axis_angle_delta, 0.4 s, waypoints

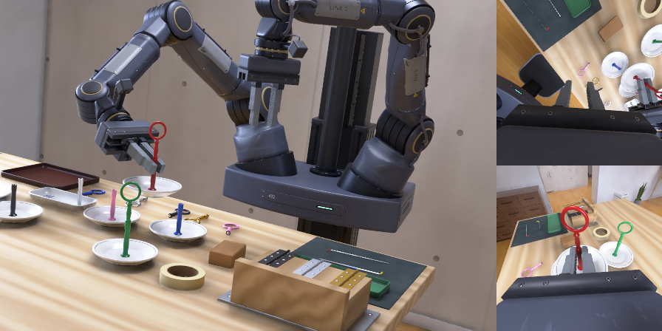R 650 -162 936, 34 86 -38, 93 -37 0, 9. L 517 -9 1037, 1 0 -100, 73 -68 0, 28. Camera 1753 424 1223, -92 -34 -21, -36 92 12

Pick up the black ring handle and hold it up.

right position: 8.7 -7.0 -0.6; rotation: 0.00 -0.01 -1.00 18.7; gripper: 0.0
left position: 0.0 0.0 -0.6; rotation: -0.01 0.00 1.00 48.2
